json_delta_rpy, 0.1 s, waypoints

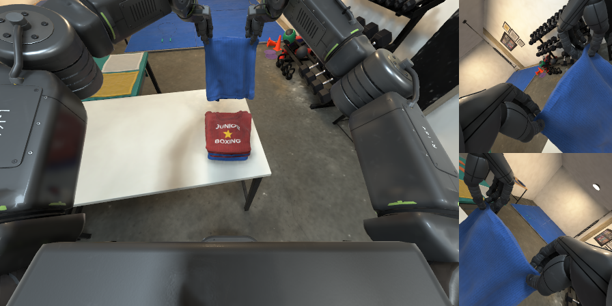R 744 -79 388, 19 7 -98, 92 34 21, 5, tips 13 33 103, 18 50 105, 4 50 105, -11 45 102, -23 47 92. L 745 73 389, 20 -7 -98, -92 34 -21, 2, tips 14 -35 102, 17 -49 104, 3 -50 104, -11 -46 102, -23 -48 92. Base. Head 0 57. Camera 123 -3 622, 55 0 -84, 0 -100 0

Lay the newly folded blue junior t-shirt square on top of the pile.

{"right": {"position": {"x": 1.6, "y": 0.3, "z": -0.6}, "rotation": {"roll": -0.2, "pitch": 0.1, "yaw": 0.0}, "grip": 0.00, "thumb": {"thumb_x": 1.0, "thumb_y": 7.0, "thumb_z": -2.4}, "index": {"index_x": -0.7, "index_y": -5.8, "index_z": -2.1}, "middle": {"middle_x": 0.0, "middle_y": -2.5, "middle_z": -1.0}, "ring": {"ring_x": 0.2, "ring_y": 0.2, "ring_z": -0.4}, "little": {"little_x": 0.2, "little_y": 0.9, "little_z": 0.0}}, "left": {"position": {"x": 1.2, "y": 1.0, "z": -0.8}, "rotation": {"roll": 0.1, "pitch": 0.0, "yaw": 0.8}, "grip": 0.00, "thumb": {"thumb_x": -0.3, "thumb_y": -3.9, "thumb_z": -1.1}, "index": {"index_x": -0.1, "index_y": 4.0, "index_z": -1.5}, "middle": {"middle_x": 0.1, "middle_y": 1.3, "middle_z": -0.6}, "ring": {"ring_x": 0.0, "ring_y": -0.4, "ring_z": 0.0}, "little": {"little_x": 0.2, "little_y": -0.8, "little_z": 0.0}}, "base": {"forward": -4.8, "left": -2.4, "turn_left": -0.7}, "head": {"pan": -0.4, "tilt": -0.1}}
